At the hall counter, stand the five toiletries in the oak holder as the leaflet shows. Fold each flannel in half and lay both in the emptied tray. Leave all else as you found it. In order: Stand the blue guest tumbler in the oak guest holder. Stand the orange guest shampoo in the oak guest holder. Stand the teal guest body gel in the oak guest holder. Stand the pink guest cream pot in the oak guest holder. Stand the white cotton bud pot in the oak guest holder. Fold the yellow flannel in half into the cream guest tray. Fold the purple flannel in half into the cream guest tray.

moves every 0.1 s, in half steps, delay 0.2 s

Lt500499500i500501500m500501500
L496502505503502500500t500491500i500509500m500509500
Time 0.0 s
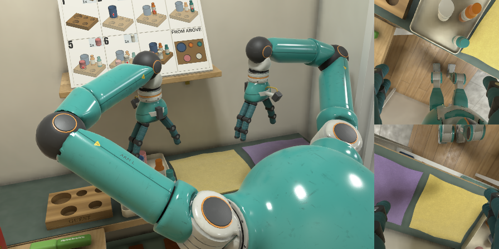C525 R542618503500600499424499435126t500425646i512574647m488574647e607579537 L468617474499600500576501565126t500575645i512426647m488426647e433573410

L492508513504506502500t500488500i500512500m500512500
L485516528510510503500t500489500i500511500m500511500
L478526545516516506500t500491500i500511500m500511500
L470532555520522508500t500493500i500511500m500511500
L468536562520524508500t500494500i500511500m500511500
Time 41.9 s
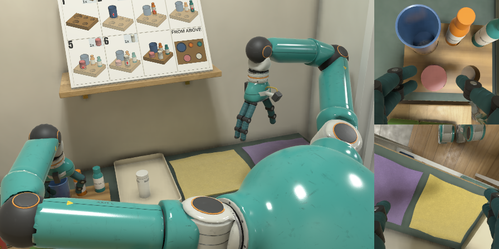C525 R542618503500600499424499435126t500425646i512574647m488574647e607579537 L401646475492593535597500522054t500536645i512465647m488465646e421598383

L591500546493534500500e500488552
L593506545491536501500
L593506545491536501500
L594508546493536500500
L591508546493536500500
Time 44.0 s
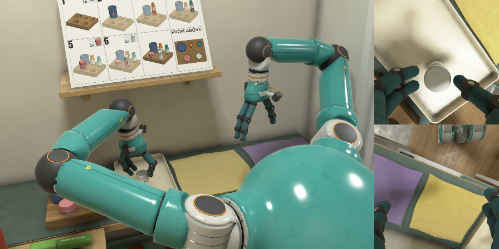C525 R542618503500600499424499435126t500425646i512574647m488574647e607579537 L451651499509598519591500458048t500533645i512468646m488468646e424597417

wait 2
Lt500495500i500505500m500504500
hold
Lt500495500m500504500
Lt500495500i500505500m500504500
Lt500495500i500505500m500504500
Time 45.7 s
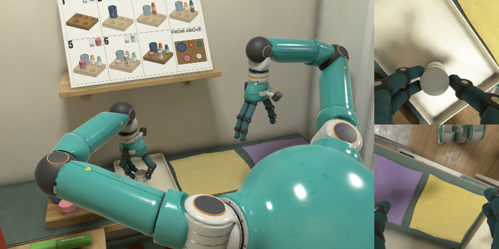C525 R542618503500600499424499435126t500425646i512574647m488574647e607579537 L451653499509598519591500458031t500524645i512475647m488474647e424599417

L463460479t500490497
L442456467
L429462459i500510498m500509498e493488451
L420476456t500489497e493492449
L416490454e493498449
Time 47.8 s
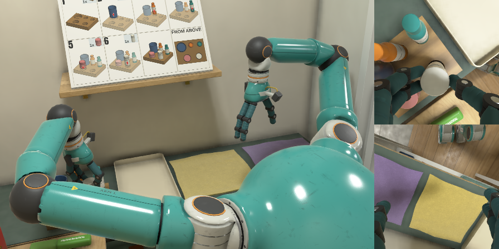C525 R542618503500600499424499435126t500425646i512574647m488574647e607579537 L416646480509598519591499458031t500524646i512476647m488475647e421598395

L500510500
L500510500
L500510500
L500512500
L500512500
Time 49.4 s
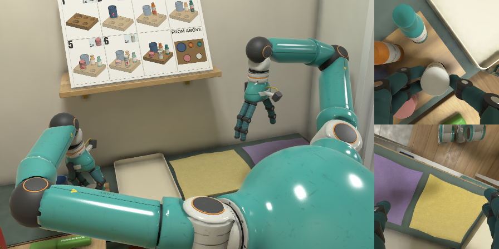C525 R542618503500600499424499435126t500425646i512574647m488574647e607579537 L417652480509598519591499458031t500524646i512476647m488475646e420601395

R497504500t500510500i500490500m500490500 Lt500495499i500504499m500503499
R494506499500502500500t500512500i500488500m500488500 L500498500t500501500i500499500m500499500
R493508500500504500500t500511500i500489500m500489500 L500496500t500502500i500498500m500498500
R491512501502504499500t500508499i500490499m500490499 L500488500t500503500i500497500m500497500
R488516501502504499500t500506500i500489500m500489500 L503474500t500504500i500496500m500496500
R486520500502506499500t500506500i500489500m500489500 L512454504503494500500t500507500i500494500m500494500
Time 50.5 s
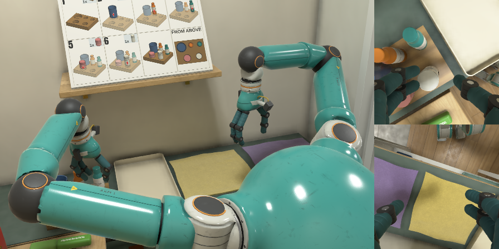C525 R536626504501600502419502442080t500447646i512544647m488544647e600580539 L425641484503596528598503478047t500533646i512468647m488468647e421596394

R477530502502508499500t500509500i500489500m500489500 L556528578518422470500
R477530502503508500500t500509500i500495500m500495500 L547528580515424465500
R478528501503510500500t500510500i500496500m500496500 L542528580511424460500
R478528501503510500500t500511500 L541524579509426457500
R480530502502508499500t500505499i500493499m500493499e477500502 L540520577506426457500e517508569
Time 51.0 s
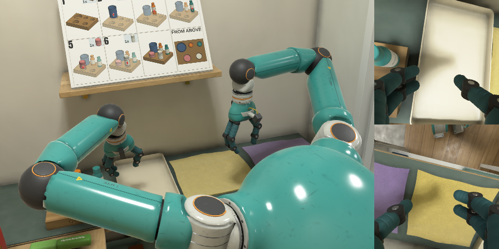C525 R531634504501600503414503448055t500458646i512531647m488531647e595581540 L440647502497591542590484540048t500533646i512468647m488468647e422597406

R480530502502508499500t500503500i500499500m500499500 L540518574503426456500
R478528501503510500500t500505499i500497499m500497499 L543514570500428456500
R478530501503510500500t500503500i500502500m500502500 L545514566498428455500
R478530501503508500500 L548512564495428455500
R478528501503508500500 L552510559495428455500
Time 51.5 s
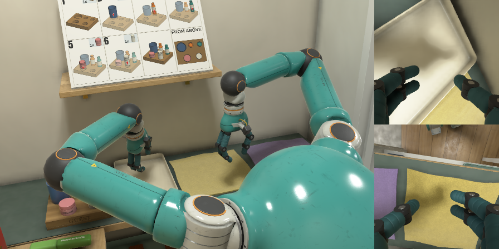C525 R524643504503600505410505457040t500469645i512527646m488527646e586582541 L453653525503589546524454586048t500533646i512468647m488468647e428602429

R478528501500510500500 L554508555490428455500
R478530503500510500500 L556506551489428456500e544500562
R480530502503508500500 L558506547487428458500e545498556
R478528501503508500500 L560506543486428459500e547500552
R480526499503508500500 L564508538482426461500
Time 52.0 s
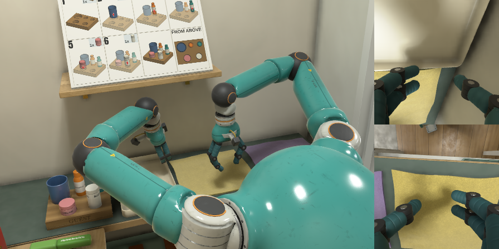C525 R519650505504600506407506465041t500470645i512528646m488528646e580585542 L466655539509589544454465581048t500533646i512468647m488468647e437603443

R484524502502508499500 L566510534481426462500
R484520502502506499500 L569508532479426463500
R487518502500506500500 L570512526479426466500
R490514500501504502500 L569512522478428469500
R493510500501504502500 L566512517479434473500
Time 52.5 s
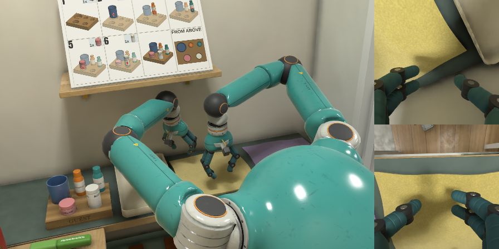C525 R514657505505600508404507472041t500470645i512528646m488528646e573587542 L483657550513592537405501532048t500533646i512468647m488468647e452604457

R494506499 L550510511483452480500
R497504500 L529506506489470488500
L512502504495484493500
L506502501499496498500
R500500500 L500500500
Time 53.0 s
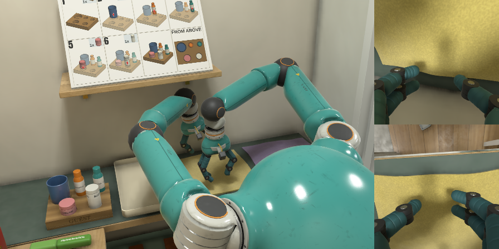C525 R512660505505600508404507475041t500470645i512528646m488528646e571589542 L499660554516594529405523478048t500533646i512468647m488468647e466605466

hold
hold
hold
R500504500 L500504500498500501500t500497499i500502499m500501500
R500512500502500499500 L500512503495500503500t500494498i500505499m500504499
R500524500500500497500 L501524504492500506500t500498500i500502500m500501500
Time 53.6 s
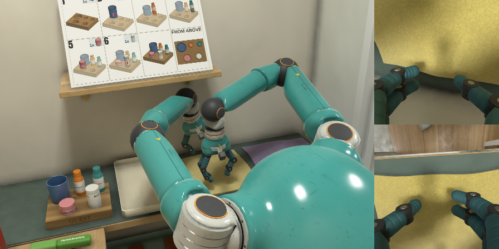C525 R512660505505600508404507474041t500470645i512528646m488528646e571589542 L499660554516594529405523477048t500533646i512468647m488468647e466605466

R500534500500500497500 L501534504487502509500t500495499i500504499m500504499
R500536500500502497500 L500534503487502509500t500499500i500501500m500501500
R500528500 L501528502490502507500t500501500i500500501
R499518498 L500518503493500505500i500499501
R500510500 L501510502t500502501
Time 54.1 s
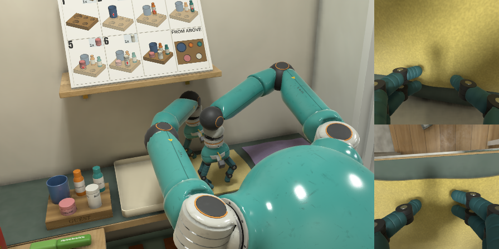C525 R512668505507599509404509475041t500470645i512528646m488528646e568593542 L499668554510598519404514476039t500528645i512472646m488471646e476609470

R501506502 L500508500t500503501
R501506502
hold
R501504502500500497500i500501501m500501500 Lt500504502
Lt500505502
hold
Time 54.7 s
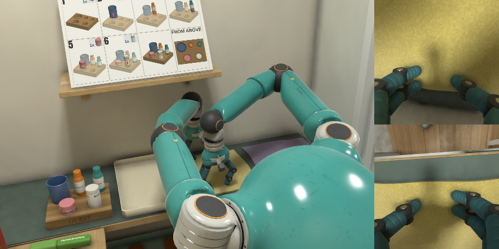C525 R512669505507599509403508475041t500470645i512528646m488528646e568594543 L499668555508598518404513476039t500528645i512471647m488471646e478610471

Ri500502501
Lt500506502
hold
R507504503m500501501 L504508502t500506501
R516504506 L512508504499502498500t500506501
R525504507 L521506505t500506501
R531504510 L529506506
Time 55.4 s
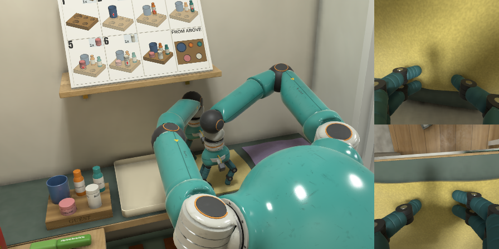C525 R513669505507599509404509475043t500470645i512531647m488530647e568594543 L499668555508598518404512476041t500530646i512471647m488471646e479610471

R530506508500500500500i500493500 L529508506499500498500
R521508505499500506500i500490499m500499499 L521510505498500504500t500496500
R512510504497500510500i500488499 L517510503497502510500t500492499
R510510503495500511500i500487498 L514510502496502512500t500489499
R508508501497500507500i500486498 L508508501497500510500t500488499
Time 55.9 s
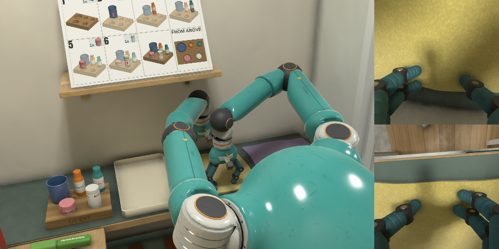C525 R517669506502600508403504475046t500470645i512537647m488530647e575594544 L503668556504599517403508476052t500541647i512471647m488471646e485610473

R506506501t500504500i500495499m500497500 L506506501t500496499i500502500
Rt500508498i500496499m500494499 Lt500494498i500506499m500505500
Rt500509498i500497499m500492499 Lt500491497i500510498m500509499
R503504500500500500500t500506499i500497500m500495500 Lt500491498m500508499
Rt500502500i500498500 Lt500494499i500507499
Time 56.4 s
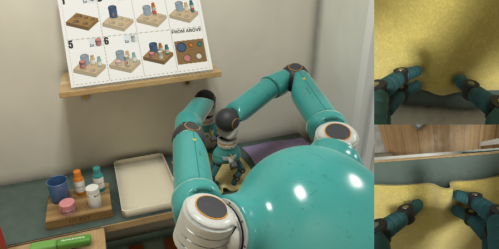C525 R518670507497600506403499475035t500476644i512531646m488525646e580595545 L505668556498599515403502476039t500531645i512474646m488475646e492611474

Lt500498500m500502500
Rt500499501 Lt500500501
Rt500505499i500493499m500495499 Lt500494500i500507499m500504500
Rt500514496i500486498m500488497 L498504501t500485496i500514496m500511497
R501506502t500522491i500479495m500481494 Lt500477491i500520493m500517494
Rt500521491i500480495m500482494 L501504502t500479491i500519493m500517494
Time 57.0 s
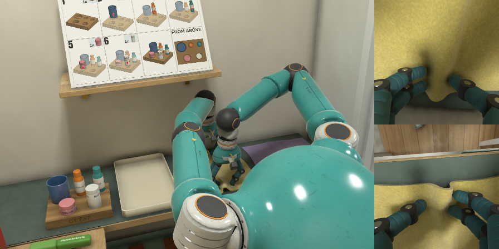C525 R518670507497600506403498475031t500478644i512531646m488523646e580595545 L505669556499599515403502476029t500526645i512479646m488480645e492611474

Rt500515494i500482495m500486495 L501504502t500486494i500515496m500513496
R502502499t500511496i500488497m500488496 Lt500489496m500510497
R500502500i500490497m500487496 L500504500i500512497m500510497
R500504500t500511495i500490497m500486495 Lt500487495i500512496m500511496
Rt500512494i500489496 L498506501i500513495
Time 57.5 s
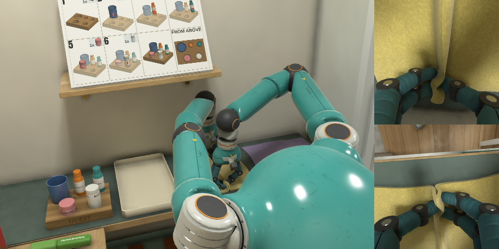C525 R518671507497600506403499475000t500495639i512513643m488511643e580595545 L505669556499599515403502476000t500510640i512493643m488493643e492612474

Rt500513494m500485494 Lt500486494m500512495
R500506500i500489496 Li500514495
Lt500485494m500513495
Rt500514493i500488496 Lt500485493i500514494
Rm500485494 Li500514494
Lt500484492i500515493m500514493
Ri500488495m500484493
hold
R501502502 L498502501
R501494502 L498494501
R500478500504500499500t500515492i500487495 L498480501506500498500
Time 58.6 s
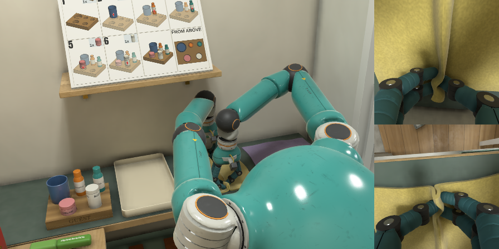C525 R518670507497600506403499475000t500495641i512512644m488510645e580595545 L505669556499599515403503476000t500510642i512494644m488494644e492611474

R499460498510500500500 L497460500515500497500m500514494
R497452495517500503500m500483493 L494450495523500494500
R497456495522500504500 L494456495527500490500
R497462495524500503500 L494460495532502490500i500515493m500514493
R497464495524500503500i500487494 L495462493532502490500t500483492
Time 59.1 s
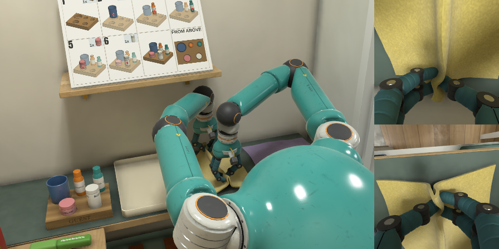C525 R518662507496599516403500475000t500495641i512512644m488510645e579591544 L504661556502596527403508477000t500510642i512494644m488494645e480605471

R497462495524500503500t500516491m500483492 L495462493530500491500
R497462495524500503500e473460475 L494464495530500491500
R497462495524500503500 L494466495532500490500i500516493m500515493
R497464495524500503500 L494466495532500490500
R498468497521500502500 L495470496526502491500
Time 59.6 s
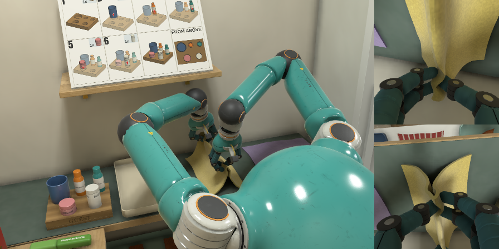C525 R517651506493592537403503475000t500496641i512511644m488510645e572581539 L503650555510583554404523482000t500510642i512494645m488493645e460597461

R499476498516500501500 L496478498520502493500t500483491i500517492
R499486498508500501500 L499488498512500496500m500516492
hold
hold
hold
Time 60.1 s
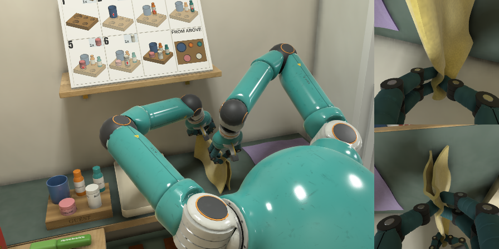C525 R516645505491586550403504476000t500496641i512511644m488510645e567575533 L502644554515571569406532488000t500510642i512494645m488494645e450595453

hold
hold
hold
hold
hold
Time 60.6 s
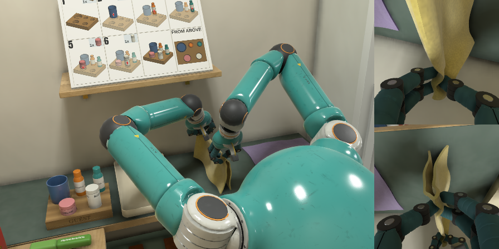C525 R516645505491586550403504476000t500496641i512511644m488510645e567575533 L502644554515571569406532488000t500510642i512494645m488494645e450595453

hold
hold
hold
hold
hold
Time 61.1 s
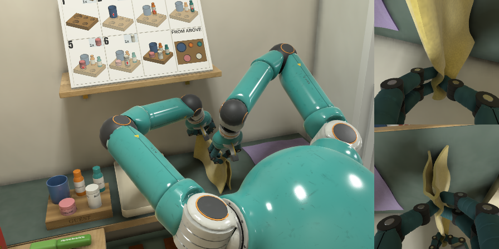C525 R516645505491586550403504476000t500496641i512511644m488510645e567575533 L502644554515571569406532488000t500510642i512494645m488494645e450595454

hold
hold
hold
R489498495501498502500 L489500498503500500500
R475498493502498506500 L472498495502498503500
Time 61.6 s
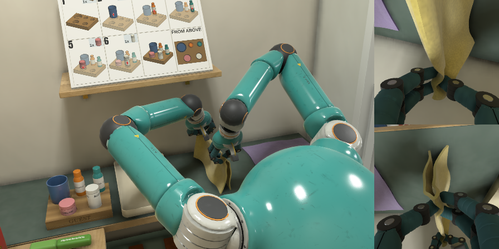C525 R516645505491586550403504476000t500496641i512511644m488510645e567575533 L502644554515571569406532488000t500510642i512494645m488494645e450595454

R451498486501496512500 L448498488503498505500e474492474
R431498483499496516500 L430496484505496507500e463492462
R421498478498494518500 L417498480503496508500e461494459
R417500476499494520500 L413500481500494510500
R417506476499494520500 L415506480498494514500
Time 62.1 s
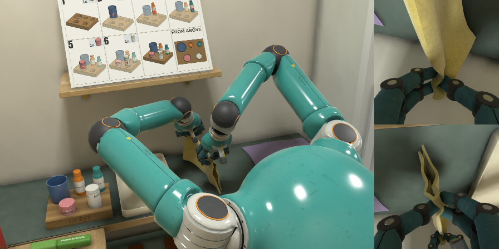C525 R504644502482585550404495473000t500496641i512511644m488510646e560575531 L489643551511570571405528487000t500510642i512494645m488494645e445594448

R419510479499494520500 L417510480496494515500
R421514478501494522500m500482492e456514480 L420514483493492517500
R423518478499494520500e458514478 L422518484490492517500e491492484
R427522480497494517500 L425520484489494515500
R433526481495494513500 L432522487488494514500
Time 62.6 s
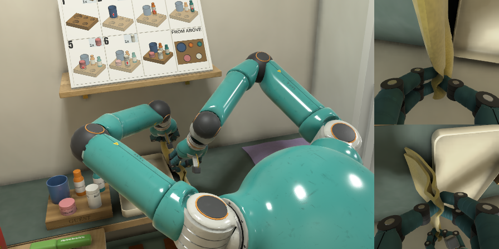C525 R481647496465580549408478468000t500496641i512511644m488510646e548579526 L466646545497573568403515480000t500510642i512494645m488494645e437593439

R442532484490494507500i500486494 L443532489484496509500
R452536487485494503500 L450536491482498503500
R457536488482494503500 L455540492482500498500
R459538490481496501500 L458540493482500498500
R457538488483496500500 L458538493484500499500
